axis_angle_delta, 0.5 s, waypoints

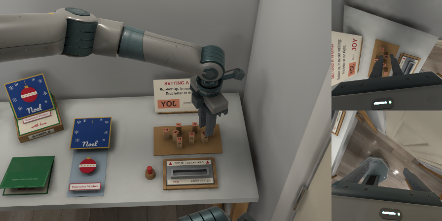R 404 -178 228, 0 0 -100, 0 -100 0, 128. L 688 253 70, 0 0 -100, -3 -100 0, 26. Base. Camera 272 -355 1007, 28 59 -76, 89 -46 -3

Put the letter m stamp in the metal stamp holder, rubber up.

right position: 0.0 0.0 0.0
left position: -0.3 0.1 -2.8; rotation: 0.05 -0.09 -0.99 1.0
base: 0.0 0.0 0.0
